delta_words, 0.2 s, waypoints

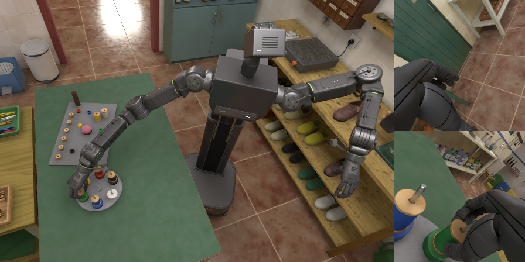R -370 1087 439, -7 99 -14, -52 -16 -84, 27, tips 13 20 104, 20 59 105, 5 59 105, -9 36 47, -18 35 43. L 640 823 420, 0 100 0, 18 0 98, 81, tips 13 10 103, 18 -89 104, 3 -90 105, -11 -90 102, -24 -88 86. Base. Camera 1156, 10 79 60, 99 -12 0

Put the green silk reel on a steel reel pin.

R left 1 cw 1 close 14t500506499i500498499m500497500r500499500l500500500 L away 1 B500500500
